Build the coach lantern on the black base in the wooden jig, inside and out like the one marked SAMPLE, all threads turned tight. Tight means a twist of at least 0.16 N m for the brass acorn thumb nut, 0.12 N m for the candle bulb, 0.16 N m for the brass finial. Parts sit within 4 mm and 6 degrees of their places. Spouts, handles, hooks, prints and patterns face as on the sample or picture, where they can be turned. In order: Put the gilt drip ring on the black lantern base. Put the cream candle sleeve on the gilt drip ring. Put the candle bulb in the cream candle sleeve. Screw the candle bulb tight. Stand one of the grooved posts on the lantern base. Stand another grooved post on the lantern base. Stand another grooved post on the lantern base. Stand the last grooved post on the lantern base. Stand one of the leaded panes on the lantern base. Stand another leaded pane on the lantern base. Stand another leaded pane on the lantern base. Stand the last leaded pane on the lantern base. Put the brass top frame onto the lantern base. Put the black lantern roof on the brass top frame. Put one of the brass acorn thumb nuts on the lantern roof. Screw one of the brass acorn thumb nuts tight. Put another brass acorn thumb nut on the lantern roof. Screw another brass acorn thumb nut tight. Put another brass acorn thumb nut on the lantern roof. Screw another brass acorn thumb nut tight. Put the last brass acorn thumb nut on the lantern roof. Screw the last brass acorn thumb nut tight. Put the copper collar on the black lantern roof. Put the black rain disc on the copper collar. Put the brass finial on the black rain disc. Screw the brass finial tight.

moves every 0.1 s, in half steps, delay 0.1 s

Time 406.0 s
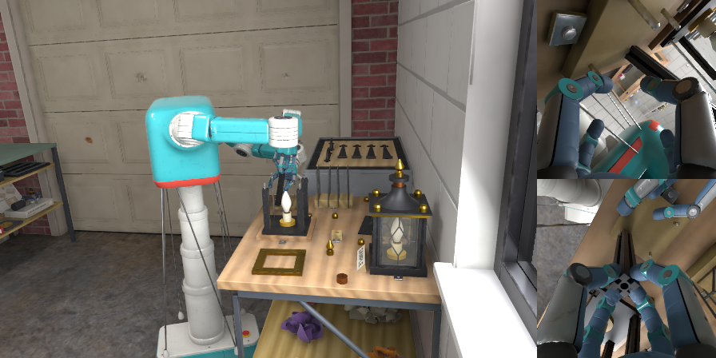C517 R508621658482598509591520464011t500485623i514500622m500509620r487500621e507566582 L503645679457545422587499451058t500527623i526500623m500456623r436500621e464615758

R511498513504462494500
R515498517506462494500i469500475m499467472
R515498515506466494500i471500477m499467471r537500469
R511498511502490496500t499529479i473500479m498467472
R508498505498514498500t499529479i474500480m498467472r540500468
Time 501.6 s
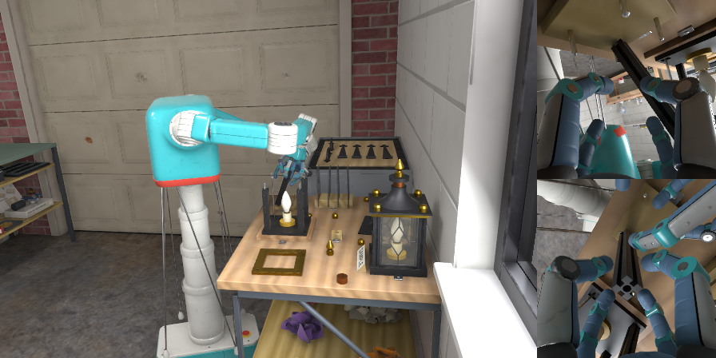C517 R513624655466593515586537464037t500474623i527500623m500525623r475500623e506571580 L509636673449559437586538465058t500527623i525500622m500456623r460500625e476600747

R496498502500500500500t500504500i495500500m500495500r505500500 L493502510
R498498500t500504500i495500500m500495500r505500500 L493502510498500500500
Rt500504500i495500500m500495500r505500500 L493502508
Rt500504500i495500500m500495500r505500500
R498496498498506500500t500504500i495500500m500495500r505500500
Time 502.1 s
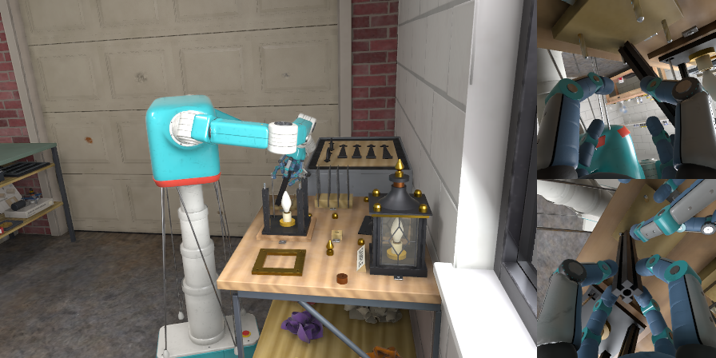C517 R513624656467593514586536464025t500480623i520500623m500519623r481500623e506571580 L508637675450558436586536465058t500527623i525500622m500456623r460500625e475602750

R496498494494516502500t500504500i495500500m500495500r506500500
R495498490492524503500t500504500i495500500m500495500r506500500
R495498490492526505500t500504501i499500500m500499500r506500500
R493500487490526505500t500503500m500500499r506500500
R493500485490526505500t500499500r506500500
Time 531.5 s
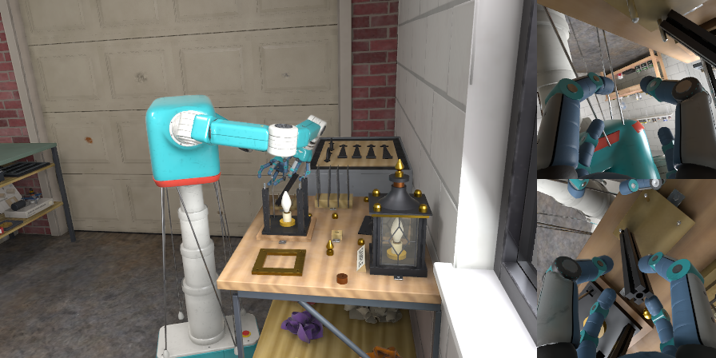C517 R517624654458589517583545468050t500474623i524500623m500538624r475500623e506573581 L493636679449556434586538465058t500527623i525500622m500456623r439500623e466611763

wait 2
R504504498502502502500
R510508497502502504500
R512512497502502506500
R510510497
R506506498502500502500
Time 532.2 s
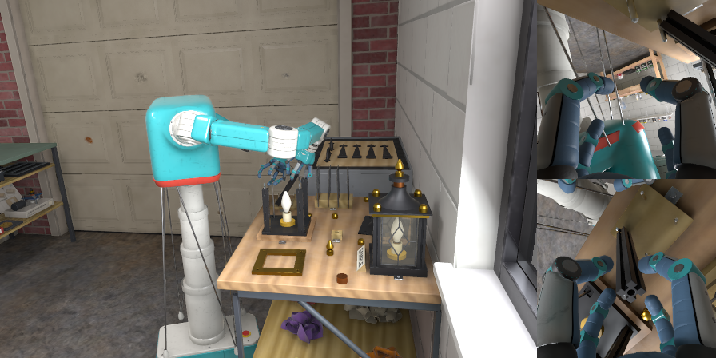C517 R519626653455587518581549468050t500474623i525500623m500538624r475500623e506574582 L493636679449556434586538465058t500527623i525500622m500456623r439500623e466611763

hold
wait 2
Rt500505500i495500500m500494500r505500500
hold
Rt500505500i495500500r505500500
Rt500505500i495500500m500494500r506500500
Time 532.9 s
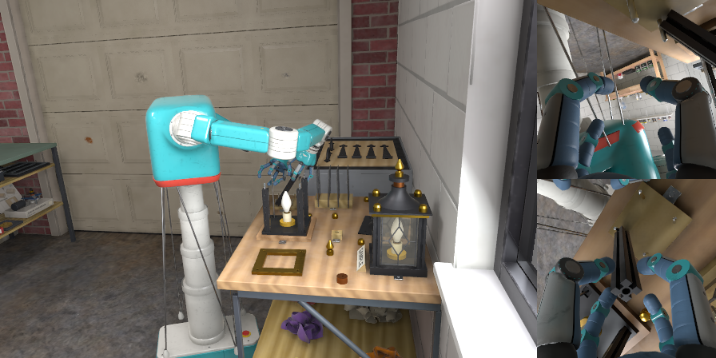C517 R520627653455587519581549468043t500477623i522500623m500534624r478500623e506575582 L493636679449556434586538465058t500527623i525500622m500456623r439500623e466611763

Rt500505500i495500500m500494500r506500500
Rt500505500i495500500m500494500r506500500
Rt500505500i494500500m500494500r506500500
Rt500505500i494500500m500494500r506500500
Rt500500499i499500499m500494499r501500499
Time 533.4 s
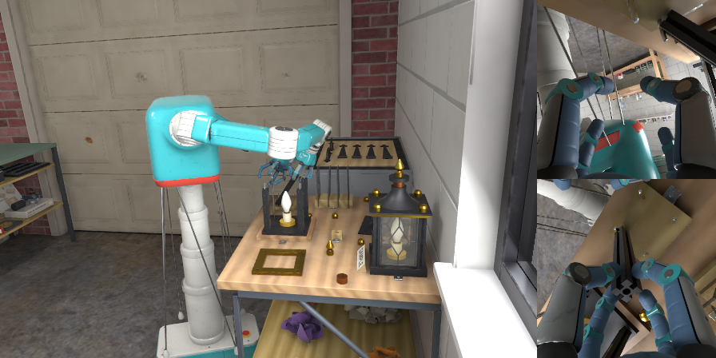C517 R520627653455587519581549468029t500484624i516500624m500527624r485500624e506575582 L493636679449556434586538465058t500527623i525500622m500456623r439500623e466611763

Rm500494500
Rm500494500
Rm500495500
Rm500494500
Rt500500501m500494500
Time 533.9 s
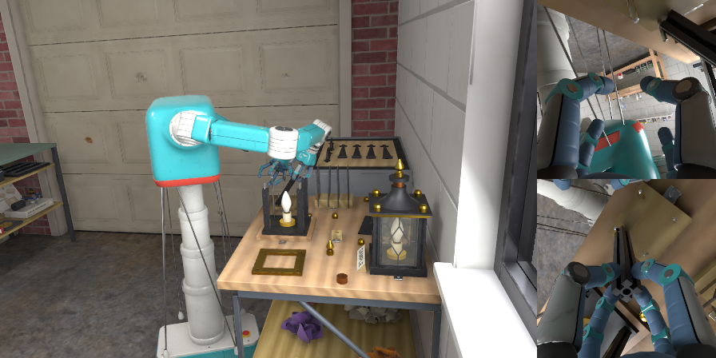C517 R520627653455587519581549468021t500483623i516500623m500518624r485500623e506575582 L493636679449556434586538465058t500527623i525500622m500456623r439500623e466611763

Rm500494500
Rm500494500
Rt500506497i492500496m500491495r509500496
Rt500517490i476500486m500476484r524500485
Rt500526482i465500473m500466470r535500472
Rt500527480i464500469m500463466r537500468
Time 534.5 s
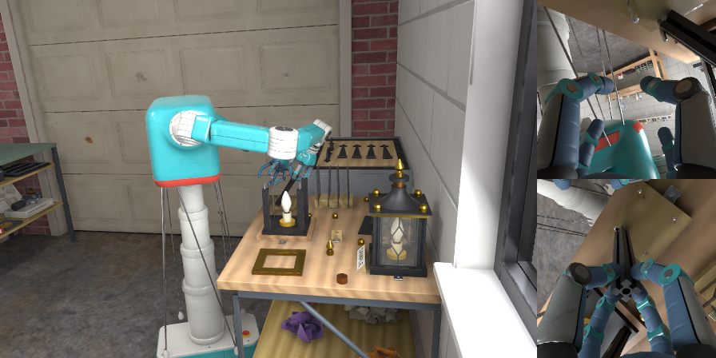C517 R520627653455587519581549468014t500485623i514500622m500513623r486500623e506575582 L493636679449556434586538465058t500527623i525500622m500456623r439500623e466611763

Rt500525482r536500469
Ri465500470m500464467r535500470
Rt500524483
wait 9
R500494496498508502500
R499494492494518502500
R499494488494522504500
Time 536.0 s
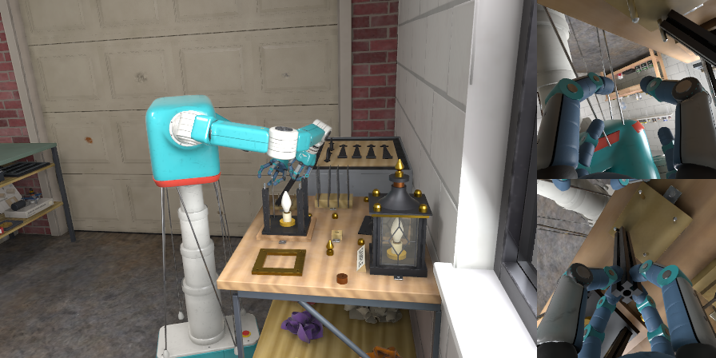C517 R519627653454587519580549466012t500487621i513500622m500512623r488500622e506575582 L493636679449556434586538465058t500527623i525500622m500456623r439500623e466611763

R497494488492524503500
R497494486492526503500
R497494484492526503500
R497494484492526505500t500524483i463501468m500463465r533501471
R497494484492524505500i462501468m500463466r533501472
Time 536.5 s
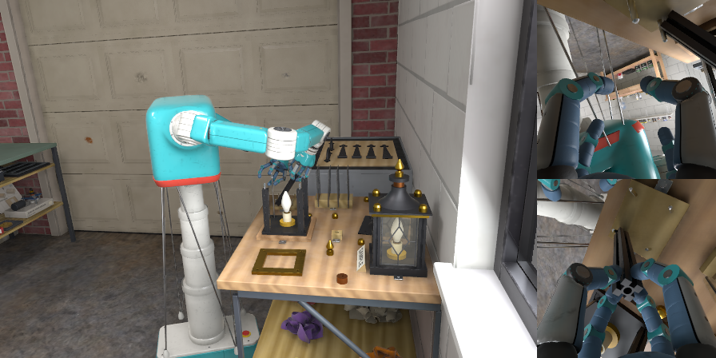C517 R519627652457587523571549449012t500486622i515500623m500512623r489500621e505575577 L493636679449556434586538465058t500527623i525500622m500456623r439500623e466611763

R499494486492516503500i462501467r532501472
R499494488494510502500i461501467r532501473
R499494488496506502500i461501466r531501473
Ri461501466m501463466r531501473
Ri460501466m501464466r531501473
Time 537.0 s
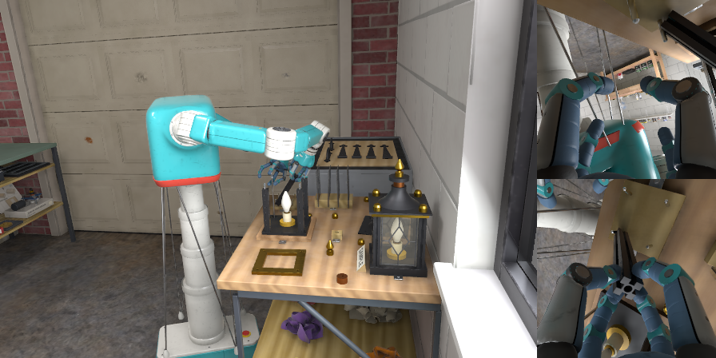C517 R518627651458587525565549441013t500486622i517500623m500512623r490500621e504574576 L493636679449555434586538465058t500527623i525500622m500456623r439500623e466611763

R497494486496510502500i460501466m501463466r531501474
R495492484496514502500i460501466m501463466r531501474
R495494482496514502500i460501465m502464466r531502474
R496494480496514502500t501525483i460501465m502464466r531502474
R494494477496516504500t501525483i460501465m502464466r531502474
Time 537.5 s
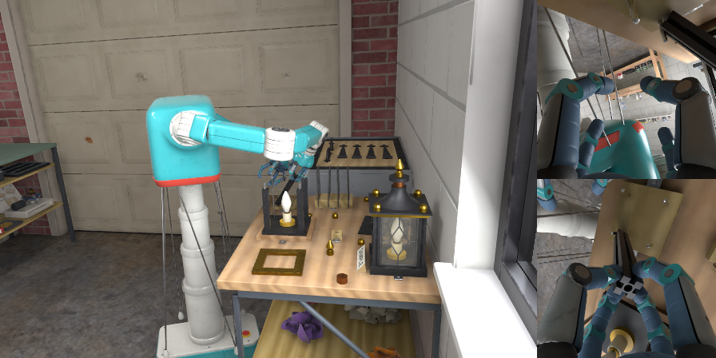C517 R518627650459587528562549438013t500486622i517500624m500512623r490500621e503574574 L493636679449555434586538465058t500527623i525500622m500456623r439500623e466611763

R494494475496514504500t500526481i460500467m500464467r532500471
hold
R496494480494508502500
hold
hold
